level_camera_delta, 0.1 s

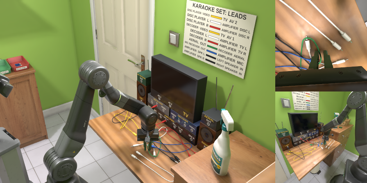R 47 992 1125, -1 100 9, -100 -1 -2, 13. Base. Camera 1822, 0 49 87, 100 1 0

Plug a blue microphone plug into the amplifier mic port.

R506478504506484500503
